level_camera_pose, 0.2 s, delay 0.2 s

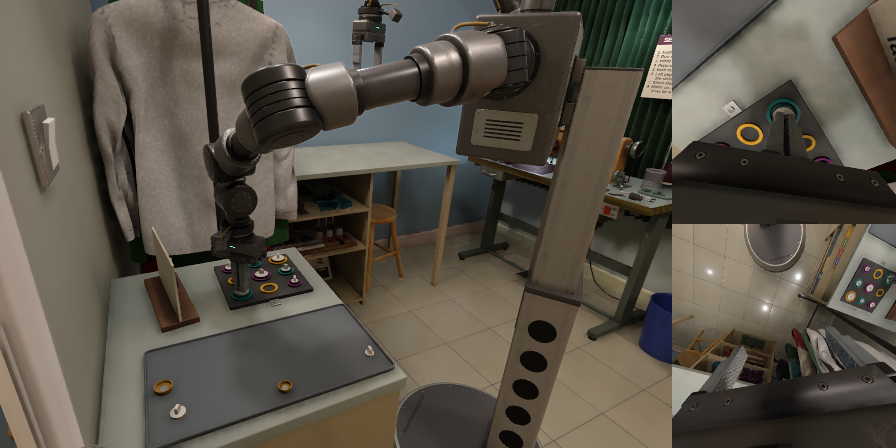R 88 16 1169, 0 100 0, -52 0 -86, 110. L -197 467 754, 0 100 0, -94 0 35, 4. Base. Camera 504, 1 38 92, 100 -3 0
R522504542500600500448500414110 L451617438500600500406500535004 B500500500

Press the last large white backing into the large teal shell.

R523504542500600500448500414110 L451621438499600500406499535000
